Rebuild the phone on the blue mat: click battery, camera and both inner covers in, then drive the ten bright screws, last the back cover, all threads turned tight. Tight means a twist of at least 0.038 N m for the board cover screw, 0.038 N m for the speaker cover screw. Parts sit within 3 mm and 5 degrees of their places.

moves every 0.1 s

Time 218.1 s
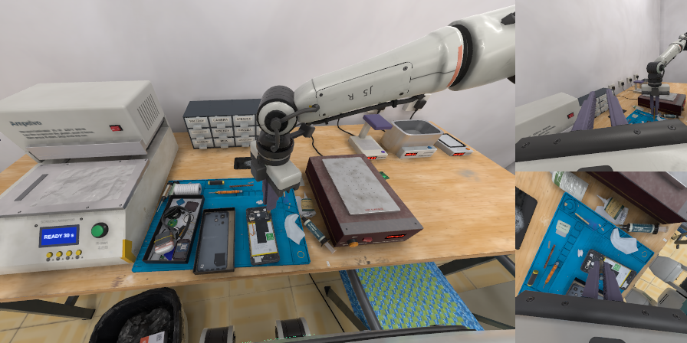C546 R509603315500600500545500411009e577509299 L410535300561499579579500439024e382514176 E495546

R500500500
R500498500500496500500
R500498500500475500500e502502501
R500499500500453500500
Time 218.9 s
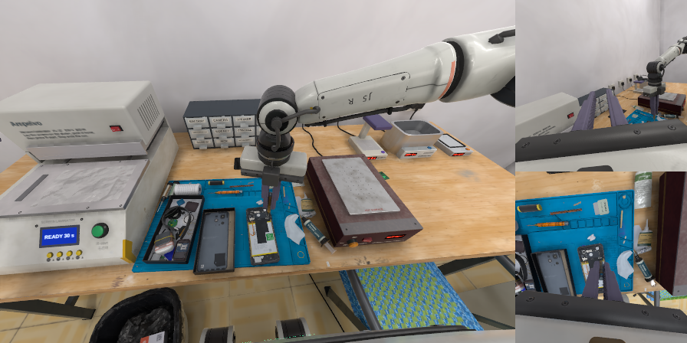C546 R509603315500600500600500493009e580515301 L410535300561499579579500439024e382514176 E495546

R500500500500442500500
R500500500500442500500
R500500501500441500500
R500500501500441500500
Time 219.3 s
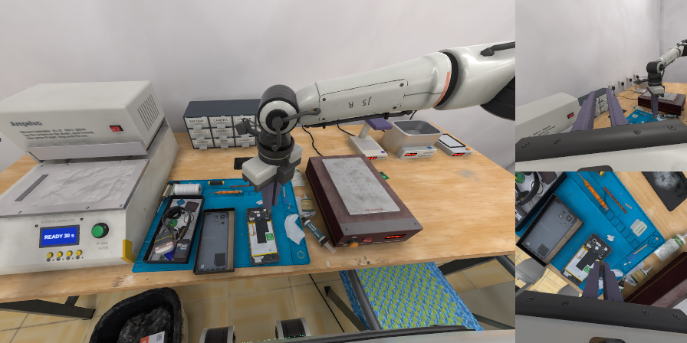C546 R509603315500600500576500565009e581519302 L410535300561499579579500439024e382514176 E495546

R500500500500442500500e502506501
R501500500500442500500
R500500500500442500500
R500501500500442500500
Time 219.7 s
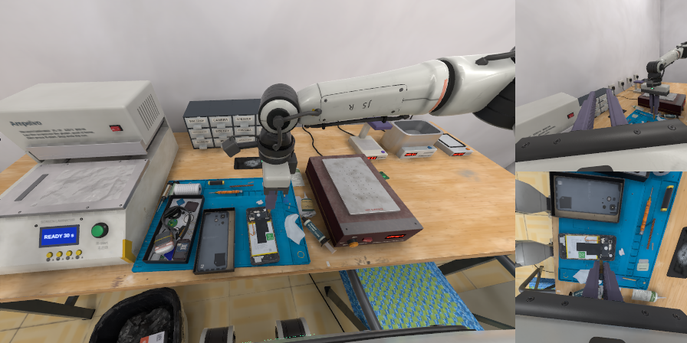C546 R509603315500600500486500599009e582522303 L410535300561499579579500439024e382514176 E495546

R500500501500441500500e500505501
R500500500500441500500
R500500500500442499500
R500500500500442499500
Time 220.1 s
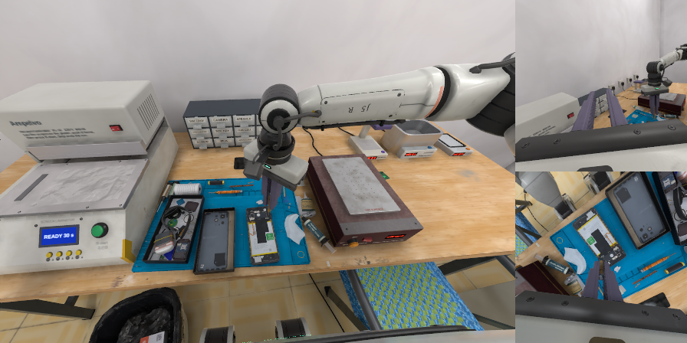C546 R509603315500600500414500551009e582525303 L410535300561499579579500439024e382514176 E495546

R499500500500441500500e500504501
R500500500500442500500
R500500500500442500500
R500500500500446500500
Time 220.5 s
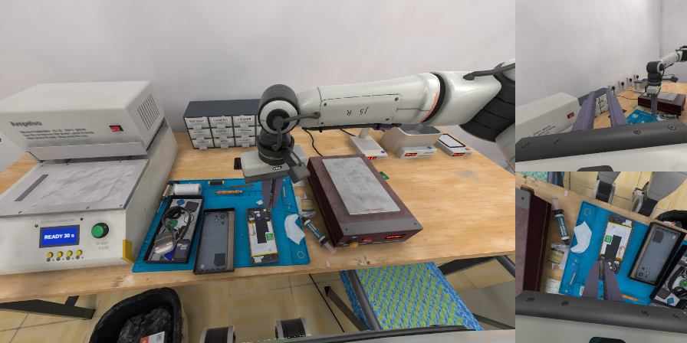C546 R509603315500600500403500476009e583527304 L410535300561499579579500439024e382514176 E495546

R500502500500466500500
R500503499500492500500
R500502499500523500500e499494499
R500502499500547500500
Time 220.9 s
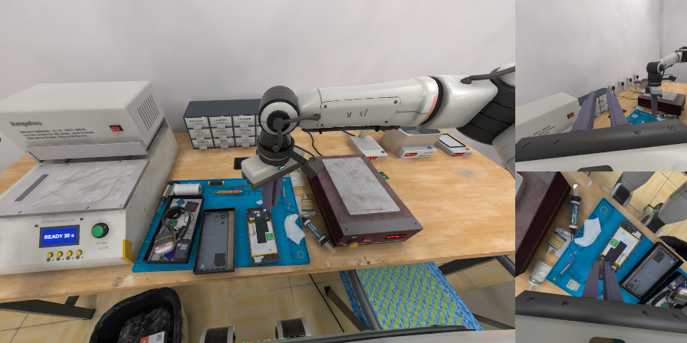C546 R509603315500600500416500445009e583527304 L410535300561499579579500439024e382515176 E495546

R500502500500557500500
R501502500499559500500
R501502500499559500500
R501502500500559500500
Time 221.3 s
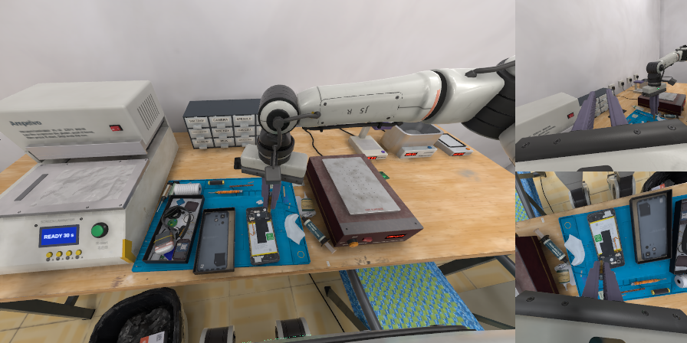C546 R509603315500600500407500536009e583526304 L410535300561499579579500439024e382514176 E495546

R500502500500559500500e498492499
R500502499500560500500
R500502499500560500500
R500502499500559500500
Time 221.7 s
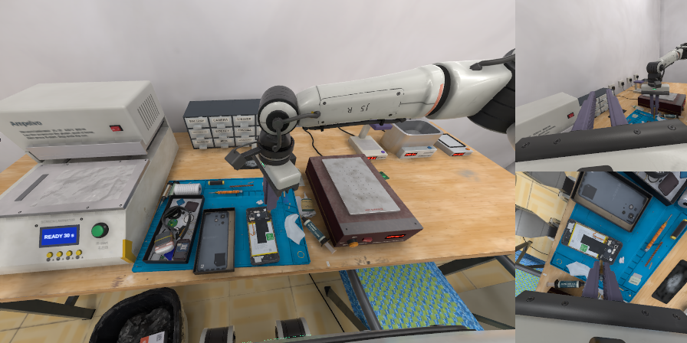C546 R509603315500600500470500595009e582523303 L410535300561499579579500439024e382514176 E495546

R500502500499559500500e499494499
R501502500500559500500
R501502500500559500500
R500502499500559500500e498491498
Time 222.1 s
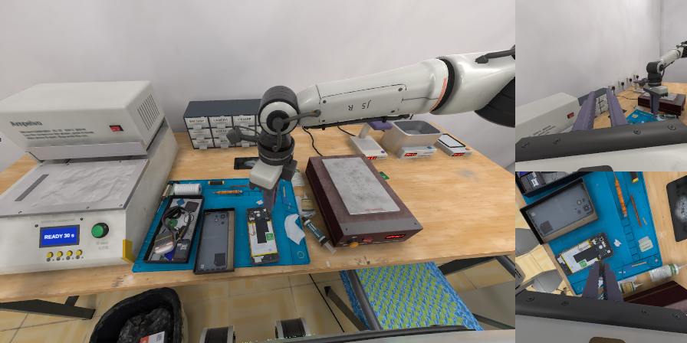C546 R509603315500600500555500584009e582520303 L410535300561499579579500439024e382514176 E495546

R500502499500560500500
R500502499500560500500
R500502499499559500500
R500502499499559500500e494490498
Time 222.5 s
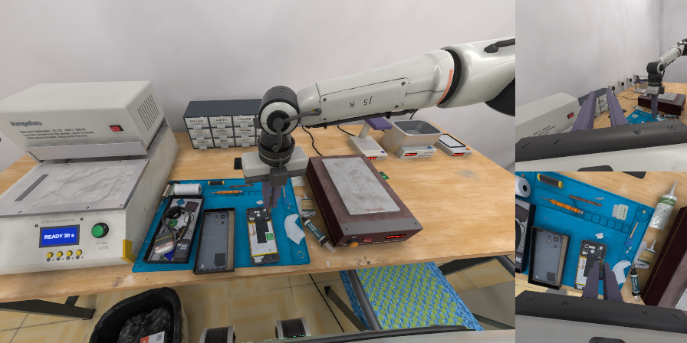C546 R509603315500600500600500510009e581517302 L410535300561499579579500439024e382514176 E495546

R500502500500559500500
R500502500500559500500
R500502499500559500500
R500502499500555500500e493488497
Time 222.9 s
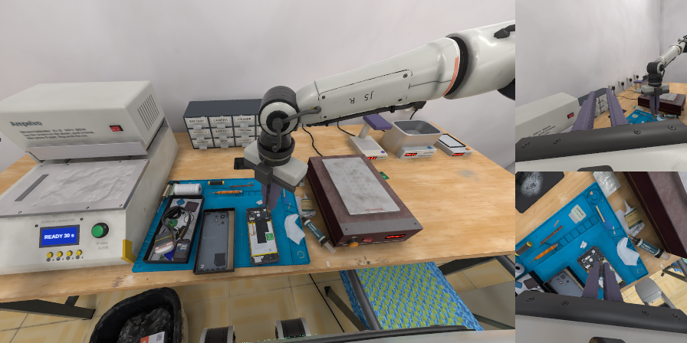C546 R509603315499600501570501429009e579512300 L410535300561499579579500439024e382514176 E495546

R500502499499535500500
R500502500499513500500
hold
hold
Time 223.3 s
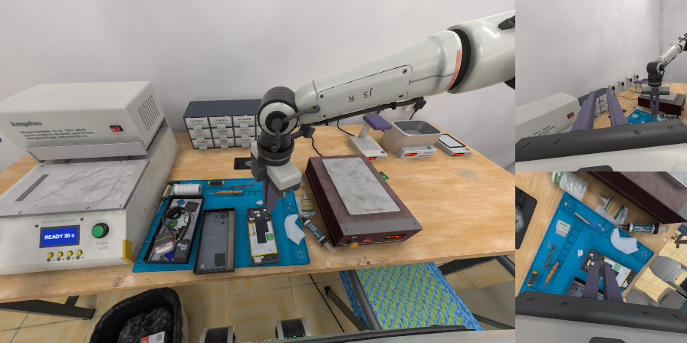C546 R509604315499600500545500411009e578510300 L410535300561499579579500439024e382515176 E495546

R500500500
R500498500500496500500
R500498500500475500500
R500499500500453500500
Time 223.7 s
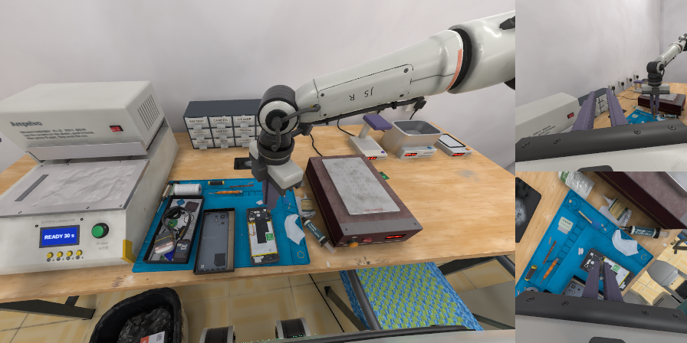C546 R509603315499600500559500419009e578511300 L410535300561499579579500439024e382515176 E495546

R500500500500444500500
R501500501501442500500
R500500500500442500500
R500500500500442500500e502508502
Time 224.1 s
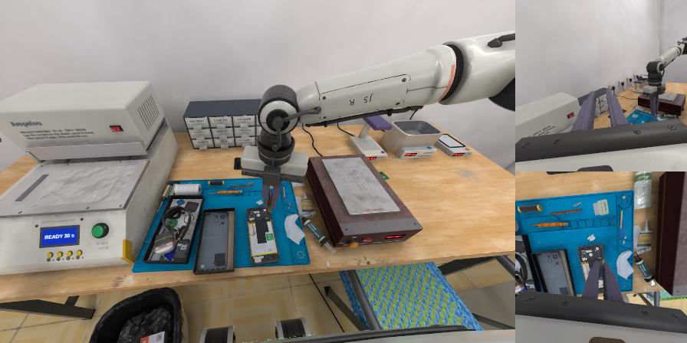C546 R509603315500600500600500493009e580516302 L410535300561499579579500439024e382515176 E495546

R501500501500442500500
R500500500500442500500
R500500500500442500500
R500501500500441500500e502506501
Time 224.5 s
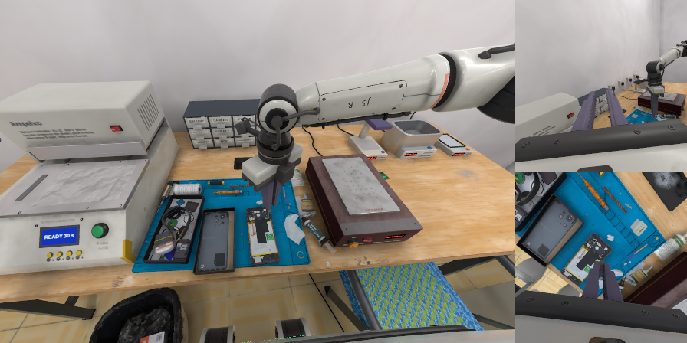C546 R509603315500600500576500565009e581520302 L410535300561499579579500439024e382514176 E495546

R501501501500441500500
R500500501500442500500
R500500500500442500500
R500500500500441500500e501505501
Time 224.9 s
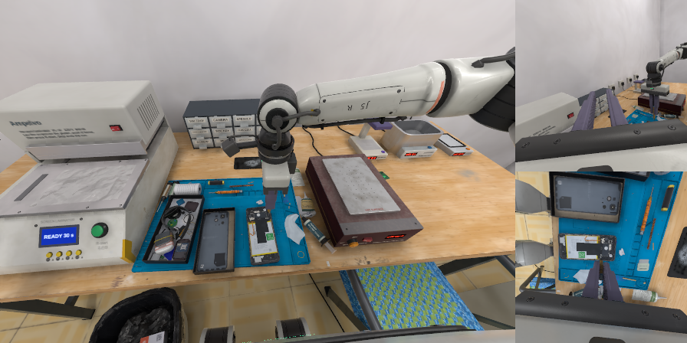C546 R509603315500600500486500599009e582523303 L410535300561499579579500439024e382514176 E495546

R500500500500441500500
R500500500500442500500
R500500500500442500500
R500500500500442500500e500504501
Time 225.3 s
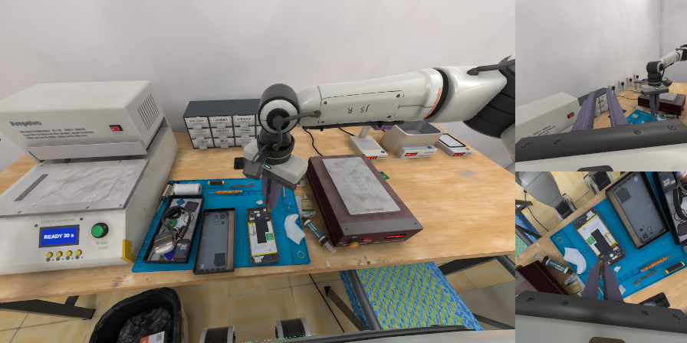C546 R509603315500600500420500560009e583526303 L410535300561499579579500439024e382514176 E495546

R499500500500442500500
R499500500500442500500
R500500500500441500500
R500500500500445500500
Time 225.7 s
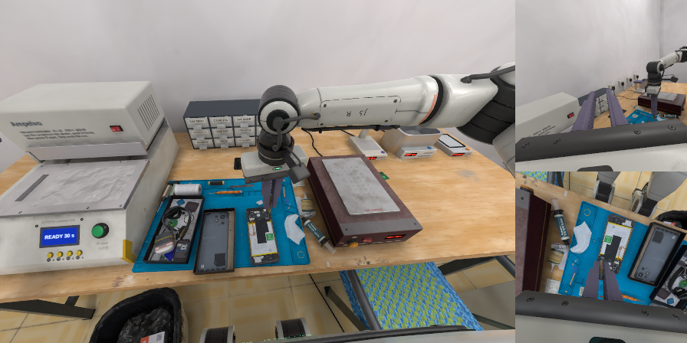C546 R509603315500600500406500465009e583528304 L410535300561499579579500439024e382515176 E495546

R500501500500466500500e499500500
R500503499500493499500
R500502499500523500500
R501502500500547500500
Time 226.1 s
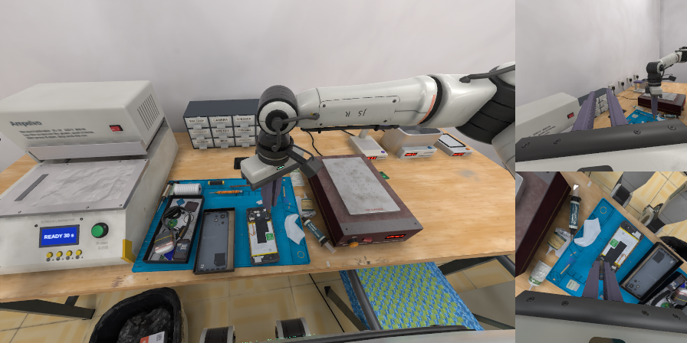C546 R509603315500600500412500452009e583528304 L410535300561499579579500439024e382514176 E495546

R501502500500557500500
R501502500500559500500
R501502500500560500500e499493499
R501502500500560500500
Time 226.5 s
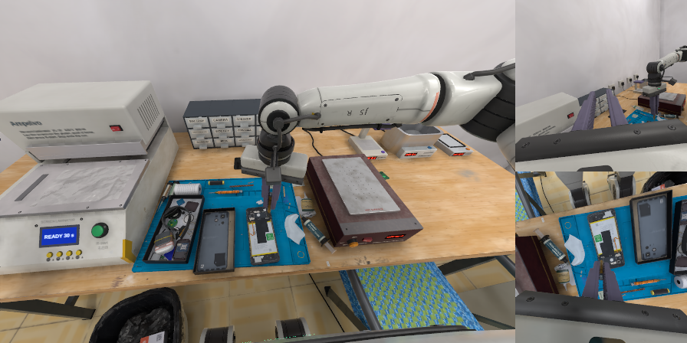C546 R509603315500600500407500536009e583526304 L410535300561499579579500439024e382514176 E495546

R500502500500560500500
R500502500500560500500
R500502500500559500500e498493499
R500502500500559500500
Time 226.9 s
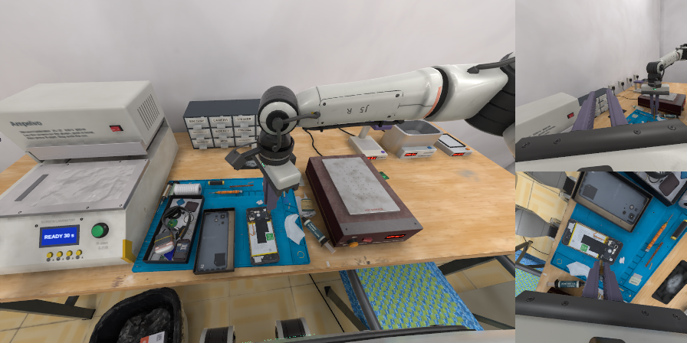C546 R509603315500600500469500595009e582524303 L410535300561499579579500439024e382514176 E495546

R500502500500560500500
R500502500500560500500
R500502500500560500500e499491498
R500502500500560500500
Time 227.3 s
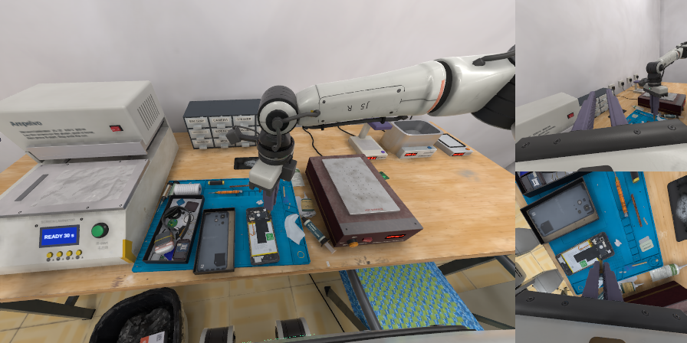C546 R509603315500600499555500584009e581521303 L410535300561499579579500439024e382514176 E495546

R500502500500560500500
R500502500500559500500
R500501500500559500500
R500501499500560500500e496488497
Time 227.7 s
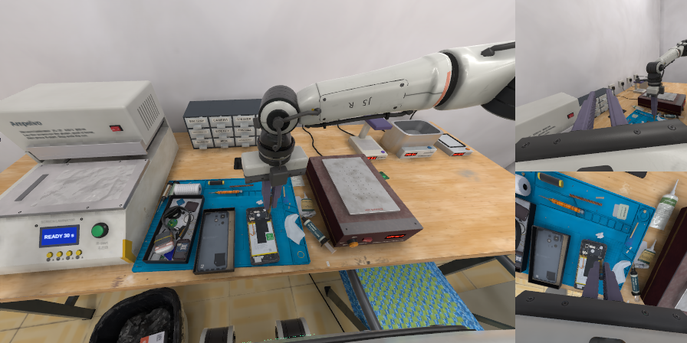C546 R509603315499600499599501510009e581518302 L410535300561499579579500439024e382514176 E495546

R500501500500560499500
R500501500500559499500
R500501500500558500500
R500501500500554500500
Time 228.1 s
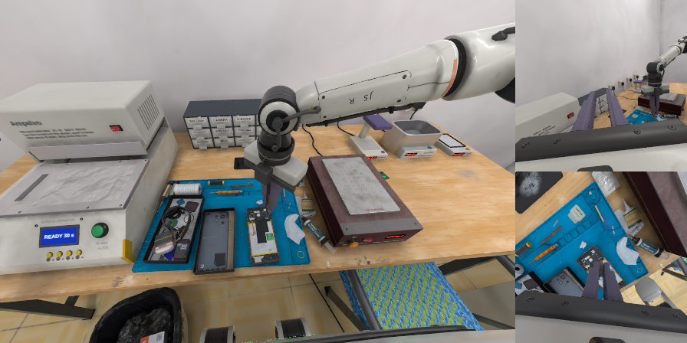C546 R509603315500600500577500436009e579513301 L410535300561499579579500439024e382514176 E495546

R500501500500534500500
R500501500500512499500
hold
R500501500500500500500
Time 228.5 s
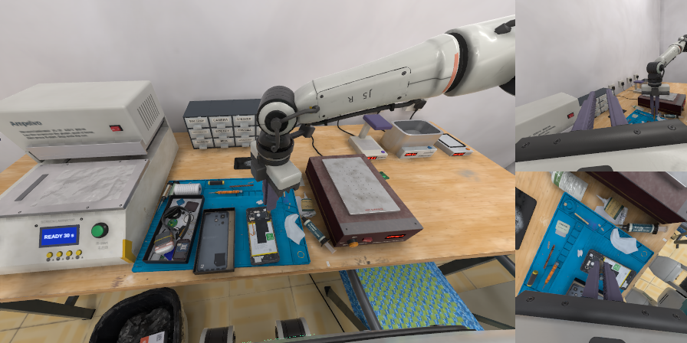C546 R509603315500600500545500411009e578511300 L410535300561499579579500439024e382514176 E495546

hold
hold
R500500500
R500498501500495500500
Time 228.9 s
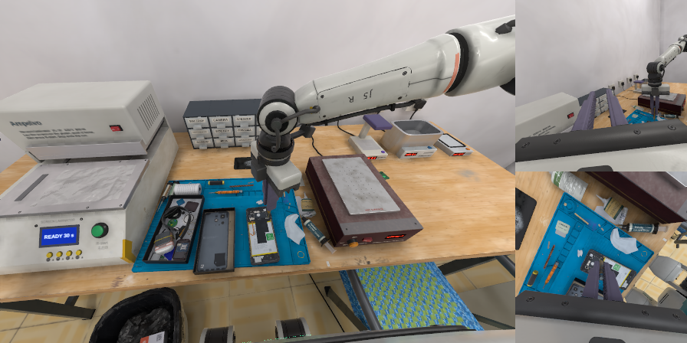C546 R509603315500600500545500411009e578511300 L410535300561499579579500439024e382514176 E495546

R500498501500475500500
R500499500500453500500
R500500500500443500500e504507502
R500500500500442500500
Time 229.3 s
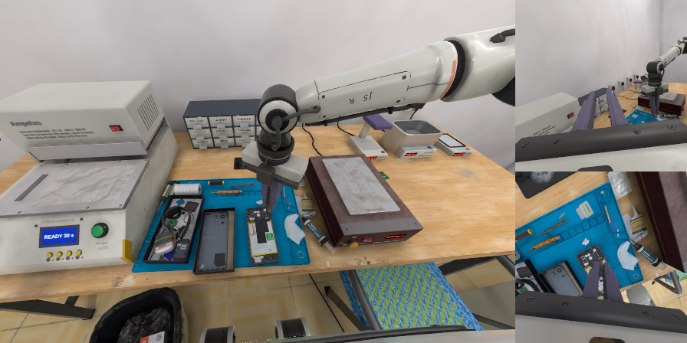C546 R509603315500600500587500451009e580514301 L410535300561499579579500439024e382514176 E495546

R500500500500442500500
R500500500500442500500
R501500501500442500500
R500500500500442500500
